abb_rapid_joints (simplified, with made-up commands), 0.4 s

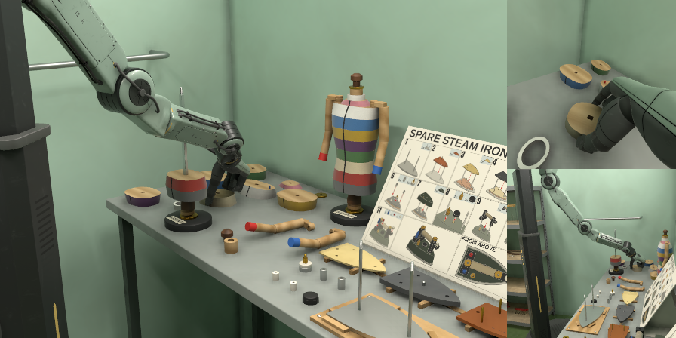R joints 30 29 40 43 -42 -31, 688 -197 24, 11 39 -91, 96 -29 -1, 47, tips 20 10 149, 20 101 150, 8 52 84, -13 49 75. Torso joints 760. Base. Camera -1026 -683 598, 94 21 -27, 21 -98 -2
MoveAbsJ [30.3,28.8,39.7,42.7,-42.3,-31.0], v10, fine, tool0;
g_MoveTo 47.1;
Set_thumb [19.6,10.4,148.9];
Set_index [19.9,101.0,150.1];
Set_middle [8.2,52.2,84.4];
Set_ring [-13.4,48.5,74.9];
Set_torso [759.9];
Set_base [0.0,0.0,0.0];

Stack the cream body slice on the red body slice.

MoveAbsJ [30.3,28.2,41.2,41.9,-43.1,-29.9], v20, fine, tool0;
g_MoveTo 31.9;
Set_thumb [19.8,31.2,146.9];
Set_index [21.0,81.1,148.1];
Set_middle [8.2,52.2,78.4];
Set_ring [-13.4,49.6,70.4];
